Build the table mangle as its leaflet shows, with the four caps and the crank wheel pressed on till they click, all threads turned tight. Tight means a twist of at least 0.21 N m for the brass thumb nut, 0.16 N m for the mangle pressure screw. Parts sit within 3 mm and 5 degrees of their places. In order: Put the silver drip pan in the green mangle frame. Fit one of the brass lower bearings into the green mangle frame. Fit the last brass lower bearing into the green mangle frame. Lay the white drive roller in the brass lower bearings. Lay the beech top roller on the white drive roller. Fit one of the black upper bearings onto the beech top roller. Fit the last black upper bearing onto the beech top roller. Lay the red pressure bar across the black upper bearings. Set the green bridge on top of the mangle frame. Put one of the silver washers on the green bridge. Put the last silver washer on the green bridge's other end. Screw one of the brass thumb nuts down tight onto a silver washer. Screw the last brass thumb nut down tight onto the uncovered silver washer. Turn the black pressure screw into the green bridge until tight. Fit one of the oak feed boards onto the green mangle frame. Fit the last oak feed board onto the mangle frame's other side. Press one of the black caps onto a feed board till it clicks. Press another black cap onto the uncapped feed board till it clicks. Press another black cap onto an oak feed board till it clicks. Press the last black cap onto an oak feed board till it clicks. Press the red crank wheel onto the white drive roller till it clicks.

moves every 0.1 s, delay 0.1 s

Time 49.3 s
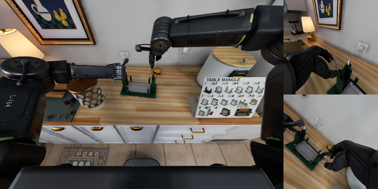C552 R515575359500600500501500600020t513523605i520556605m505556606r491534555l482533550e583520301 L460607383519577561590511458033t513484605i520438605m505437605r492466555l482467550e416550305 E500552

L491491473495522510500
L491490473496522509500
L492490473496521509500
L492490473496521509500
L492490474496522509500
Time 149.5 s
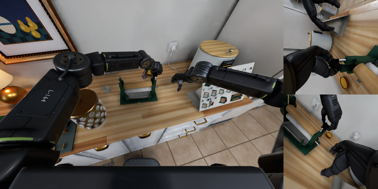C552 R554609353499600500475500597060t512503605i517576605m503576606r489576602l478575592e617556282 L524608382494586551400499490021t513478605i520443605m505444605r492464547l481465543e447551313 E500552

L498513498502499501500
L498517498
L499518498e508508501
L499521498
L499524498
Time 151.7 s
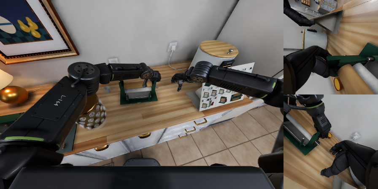C552 R554609354499600500475500597060t512503605i517576605m503576606r489576602l478575592e617556282 L524625382493585553401498489021t513478605i520443605m505444605r492464547l481465543e451560313 E500552

R504510477500491500500 Lt500501500i500499500m499500500
R508517464500486500500 Lm500499500
R510521454500482500500 Lt500502500i500498500m500499500
R510523450500480500500 Lt501502500i500498500m500498500
R509522451500481500500 Lt501504500i500497500m500497500
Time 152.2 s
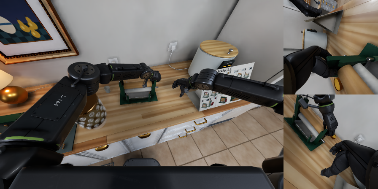C552 R556614344500600500462500592060t512503605i517576605m503576606r489576602l478575592e622557274 L524625382493585553401498489025t512480605i520442605m505442605r492464547l481465543e450560313 E500552

R507518459500484500500 Lt501507500i500495500m500494500r500502502l500500502
R506514469499488500500 Lt501507500r500501505l501502504
R503508481499492500500 Lt501506500m500497500r500502505l501503504
L498500499r500500503l500502504
Lr500500502l500500502
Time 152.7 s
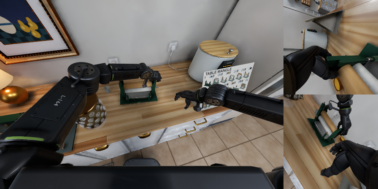C552 R560621328500600500443500582060t512503605i517576605m503576606r489576602l478575592e627558261 L524625382493585553401498489037t512486604i520436605m505436605r492466551l482466546e450560313 E500552

Lr500500502l500500502
L498493498
L498484498t502501500r500500502
L499472498t501499500l500500501
L498463497t500498500
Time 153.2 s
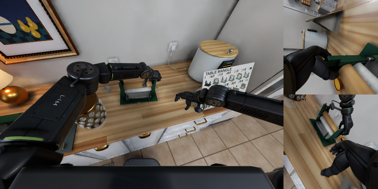C552 R560622328500600500442500581060t512503605i517576605m503576606r489576602l478575592e628558260 L524624382493585553401498489039t513488604i520436605m505436605r492466554l482467549e450559313 E500552

L494455494499499499500
L488451491498497498500t499498500e481468499
L478449485496494498500e472461496
L470447480495491497500
L464446476494490496500
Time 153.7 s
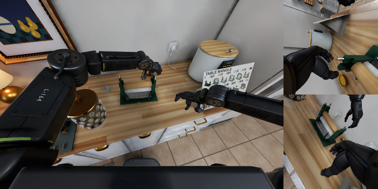C552 R560622327499600500442500581060t512503605i517576605m503576606r489576602l478575592e628558260 L521606380493586551401500486037t513486604i520436605m505436605r492466555l482467550e443547313 E500552

L462446474493489496500
L461447474493489496500e460466482
L461449473492488496500
L457455471492487496500
L452464468491486495500
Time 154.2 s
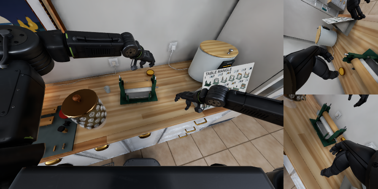C552 R560622328500600500442500581060t512503605i517576605m503576606r489576602l478575592e628558260 L506584370491590542404504471036t512485604i520436605m505436605r492466555l482467550e425531306 E500552

L446477465490485495500e451487470
L443488463489484494500e450493467
L441495462489483494500e451498464
L441499461489483494500e451504461
L441499461489483494500e453509458
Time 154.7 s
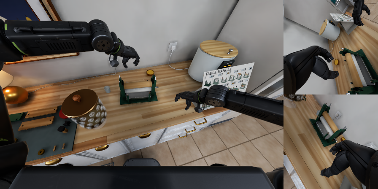C552 R560622328499600500442500581060t512503605i517576605m503576606r489576602l478575592e628558261 L485574355491595528413506450036t512485604i520436605m505436605r492466555l482467550e405526293 E500552

L441500461489483494500e455513455
L441500461489483494500e458517452
L442500462489483494500e461520450
L443500463489483494500
L447500465489484495500
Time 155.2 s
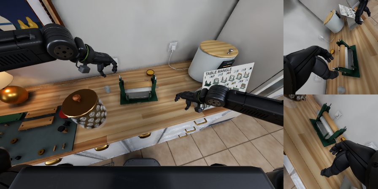C552 R560622328499600500442500581060t512503605i517576605m503576606r489576602l478575592e628558261 L461574339495599513429506430036t513485604i520436605m505436605r492466555l482467550e385532273 E500552

R500500499 L456501470491487496500
L466500476493490497500
L479500486
hold
L497500497498499500500
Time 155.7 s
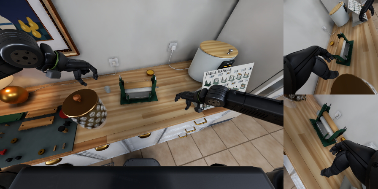C552 R560622328500600500442500581060t512503605i517576605m503576606r489576602l478575592e628558261 L444574327501600502443502418036t513485604i520436605m505436605r492466555l482467550e376541256 E500552

hold
hold
hold
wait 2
R501500499 L501500499
hold
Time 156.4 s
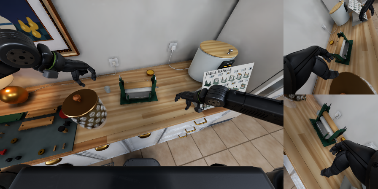C552 R560622328500600500442500581060t512503605i517576605m503576606r489576602l478575592e628558261 L443575327501600500443500418036t513485604i520436605m505436605r492466555l482467550e376542256 E500552

hold
hold
R500499498
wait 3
Rt500497500i501504501m500502500r500494499l499501500
Rt500492500i502509500m501507500r501474491l501486501
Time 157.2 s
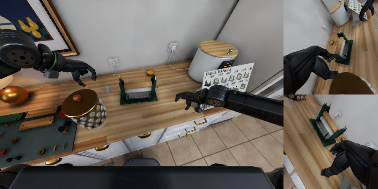C552 R561622328500600500442500581060t512503605i517576605m503576606r489576602l478575592e628558261 L443575327501600500443500418036t513485604i520436605m505436605r492466555l482467550e376541256 E500552

Rt500488499i502511499m502511500r502459472l504464491
Rt500490498i502509498m502511499r502466458l506458470
Rr502483466l503474459
Rl501493471
Rm500502500l499502487
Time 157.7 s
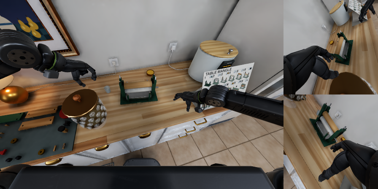C552 R561622328500600500442500581080t512491604i520589604m505588605r491534563l483531565e628558261 L443575327501600500443500418036t513485604i520436605m505436605r492466555l482467550e376541256 E500552

Rm500501500r500500498l501500497
Rr500500497l500500497
B498503500
B496509500
B494515500
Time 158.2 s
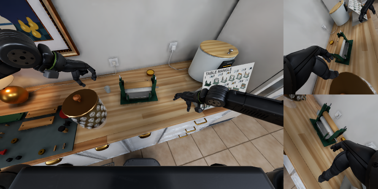C552 R560622328499600499442500581080t512490603i520589604m505590605r492533556l482532551e628558260 L443575326500600500443500418036t513485604i520436605m505436605r492466555l482467550e376541256 E500552

B491521500
L495500498 B488526500
B485532500
B483537501
B481541501
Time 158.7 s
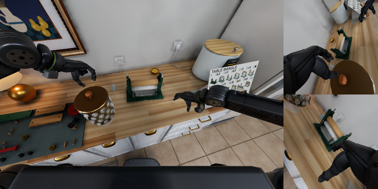C552 R560622327499600500442500581080t512490603i520589604m505590605r492533556l482532551e630558261 L443575326501600500443500418036t513485604i520436605m505436605r492466555l482467550e377542256 E500552

B480546500
B478550500
B476554500
B474559498
B473561500
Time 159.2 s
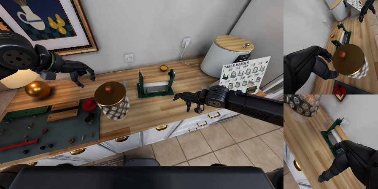C553 R558623325499600499442500581080t512490603i520589604m505590605r492533556l482532551e626558256 L440575324500600499443499418036t513485604i520436605m505436605r492466555l482467550e373542250 E500552

B472562502
B470565502
B471565501
R492506510 B472565500
B472565500
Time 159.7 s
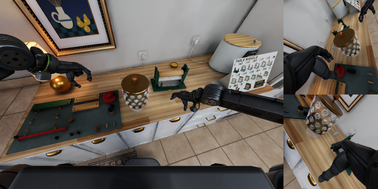C552 R554622329500600500442500581080t512490603i520589604m505590605r492533556l482532551e624559268 L436575327501600500443501418036t513485604i520436605m505436605r492466555l482467550e372546255 E500552

B471564500
B470563500
B471564499
B474564497
B474560501
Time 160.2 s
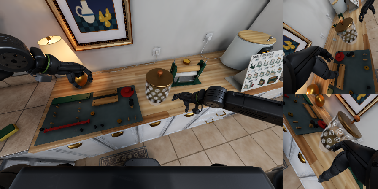C553 R557622325500600500442500581080t512490603i520589604m505590605r492533556l482532551e629559260 L439576324501600500443500418036t513485604i520436605m505436605r492466555l482467550e376546248 E500552

B473557503
B476552501
B479547500
R504503504 B481542500
B482538501
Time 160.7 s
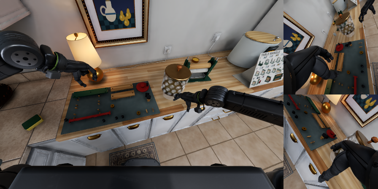C552 R561623328500600499442500581080t512490603i520589604m505590605r492533556l482532551e630560262 L443576327501600500443500418036t513485604i520436605m505436605r492466555l482467550e378543257 E500552

B484534501
B487529500
B489524500
B492518500
B495512500
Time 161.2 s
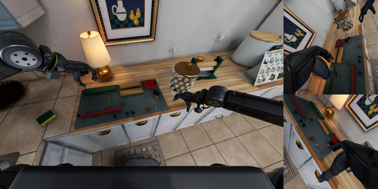C552 R561623328500600500442500581080t512490603i520589604m505590605r492533556l482532551e630560263 L443576327501600500443501418036t513485604i520436605m505436605r492466555l482467550e378543258 E500552

B497507500
hold
hold
hold
hold
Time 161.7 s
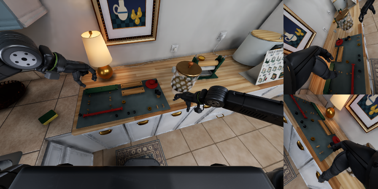C552 R561623328500600500442500581080t512490603i520589604m505590605r492533556l482532551e628560261 L443576327501600500443500418036t513485604i520436605m505436605r492466555l482467550e376543256 E500552

hold
hold
hold
hold
hold
R495505508501503497500t500511501i500495501m500494500 L498514500500496500500t500499500m500501500
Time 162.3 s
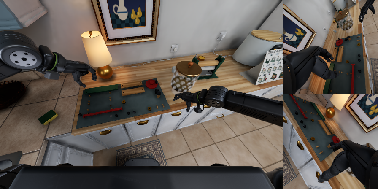C552 R561623328500600500442500581080t512490603i520589604m505590605r492533556l482532551e628560261 L443576327501600500443500418036t513485604i520436605m505436605r492466555l482467550e376543256 E500552

R490510519502507495500t500516501i500489501m500488500 L495528502500491500500t500494499i500502500m500503499
R483516532502511492500t500516501i500488501m500488500 L492545503500486500500t500498500m500502500
R478519542503513489500t500513500i500488500m500488500 L490555505500482500500t500497500m500502500
R475521547504515487500t500507500i500489500m500488500 L489561505500480500500t501493499i500504499m500504499r500500499l501500499
R473522549505516487500t500507500i500489500m500488500 L489563505501480500500t500499500i500501500m500501500r500500501l501500500
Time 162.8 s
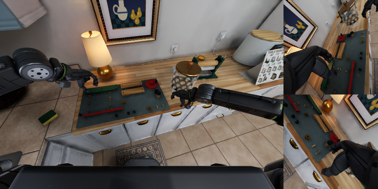C552 R556627337508600501450503587057t512507604i520576606m505577605r492533556l482532551e623563273 L441588328501600499455500411031t513482604i520438605m505438605r492466555l482467550e375546256 E500552

R473522549505517487500t500507500i500499500m500499500r500501499l500500499e453516556 L489564504501480500500t500494499i500504500m500503499r500500499l500500499
R473522548505517487500t501517498i499496500m500496499r500500498l500500498 L489565504501479501500t499504501i500499501m500499501r500500501l500500501
R474522549505516486500t500499500i500499500m500499500r500501500l501500500 L489565504500479501500
R474522550505516486500t501507499i499491499m500492499r500500499l500500499 L490565505501479500500t500504501
R474523550505516486500t500493501i500498500m500498501r500500501l500500501 L490565505501479500500
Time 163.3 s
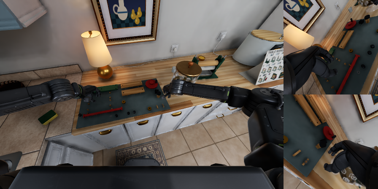C552 R546636358527596502473506596033t513521604i520567606m505567605r492534555l482533549e603571296 L436615330500600499484499401027t512480604i520440606m505440605r492466555l482467550e376552260 E500552

R474523549505516487500 L490564505501479500500
R476522547505515487500 L490562505501480501500
R478520543505514488500m500501500 L491558504501481501500
R482516534505512490500 L493548503501484501500e514518524
R486511525504509493500 L495536502501488500500
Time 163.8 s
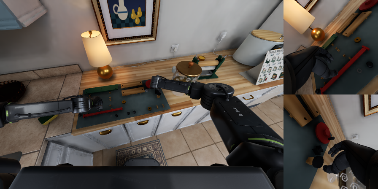C552 R536646378544590498496504600037t513515605i520565606m505564606r492534556l482533550e572579308 L431641333500600500513500401029t513482605i520439606m505440605r492466556l482467550e381561270 E500552

R492507514503505496500 L497521501
hold
hold
hold
hold
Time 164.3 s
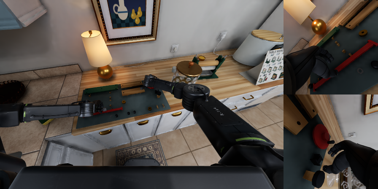C552 R533648385550587497505500600038t513514605i520565606m505565605r492534556l482533550e557582309 L430650333500600500524500403029t513482605i520439606m505440605r492466556l482467550e384564274 E500552

hold
hold
L501501499500499500500
R502501499 L502502500
hold
hold
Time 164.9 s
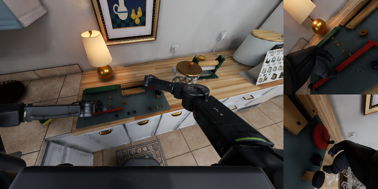C552 R533648385550587498504500600038t513514605i520565606m505565605r492534556l482533550e557582309 L430650334500600500524500403029t513482605i520439606m505440605r492466556l482467550e384564275 E500552

hold
hold
R502507499 L501507498
R502514499 L500514499500501500500
R503520499 L500519499
R503521500 L499520499
